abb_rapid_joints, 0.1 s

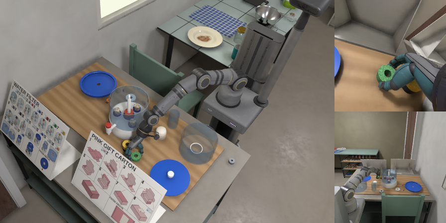R joints 27 65 13 58 11 20 -3, 686 -163 25, 14 30 -94, 91 -42 0, 44, tips 13 10 105, 20 66 105, 5 66 105. Torso joints 490. Base. Camera 1317 350 1317, -57 -34 -75, -61 78 11
MoveAbsJ [27.4,65.1,13.4,57.6,10.9,20.0,-3.4], vmax, fine, tool0;
g_MoveTo 43.8;
Set_thumb [13.0,9.8,104.6];
Set_index [19.6,66.1,105.1];
Set_middle [5.3,66.3,105.2];
Set_torso [489.5];
Set_base [0.0,0.0,0.0];

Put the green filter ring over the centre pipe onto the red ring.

MoveAbsJ [27.3,62.1,12.9,58.8,11.0,21.7,-2.5], vmax, fine, tool0;
g_MoveTo 28.9;
Set_thumb [13.7,21.9,103.5];
Set_index [19.1,60.8,104.4];
Set_middle [5.3,59.0,103.5];
Set_base [0.1,0.0,0.0];
